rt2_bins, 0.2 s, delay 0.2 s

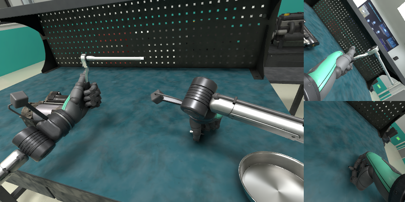R 617 42 797, -1 1 -100, 99 -17 -1, 0, tips 17 36 105, 19 56 107, 7 44 67, -10 40 59, -21 40 53. L 594 306 965, 66 -75 12, -74 -67 -7, 0, tips 54 -100 78, 22 -40 58, 6 -39 51, -12 -38 47, -29 -43 54. Head 19 13. Camera 235 31 1155, 80 32 -51, 31 -95 -10

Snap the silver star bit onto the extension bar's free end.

0 128 127 148 128 128 131 254 128 128 128 128 128 128 128 128 127 128 128 128 128 128 128 128 128 128 128 128 128 255 128 128 128 128 128 128 128 128 128 128 128 128 128 128 128 128 128
